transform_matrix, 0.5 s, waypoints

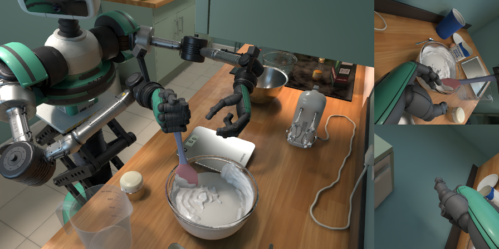R 649 -138 315, 95 28 12, 28 -96 6, 0, tips 54 100 78, 23 46 56, 5 44 52, -12 42 47, -28 41 50. L 615 -11 185, -46 -84 -29, -86 34 39, 34, tips 15 -22 124, 23 -71 125, 6 -71 125, -10 -40 66, -21 -39 59. Base. Camera 887 -544 632, -45 66 -61, 83 56 0
right matrix: -0.127 0.277 0.952 0.649 0.025 -0.959 0.282 -0.138 0.992 0.060 0.115 0.315; gripper: 0.000; thumb: 0.054 0.100 0.078; index: 0.023 0.046 0.056; middle: 0.005 0.044 0.052; ring: -0.012 0.042 0.047; little: -0.028 0.041 0.050
left matrix: 0.228 -0.859 -0.459 0.615 -0.424 0.336 -0.841 -0.011 0.876 0.386 -0.288 0.185; gripper: 0.034; thumb: 0.015 -0.022 0.124; index: 0.023 -0.071 0.125; middle: 0.006 -0.071 0.125; ring: -0.010 -0.040 0.066; little: -0.021 -0.039 0.059
base: 0.000 0.000 0.000

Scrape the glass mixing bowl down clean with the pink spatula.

right matrix: -0.073 0.284 0.956 0.681 -0.010 -0.959 0.284 -0.208 0.997 0.012 0.073 0.314; thumb: 0.055 0.100 0.078; index: 0.024 0.049 0.056; middle: 0.005 0.048 0.053; ring: -0.012 0.045 0.045; little: -0.029 0.042 0.048
left matrix: 0.228 -0.859 -0.459 0.615 -0.424 0.336 -0.841 -0.012 0.876 0.386 -0.288 0.185; index: 0.023 -0.070 0.125
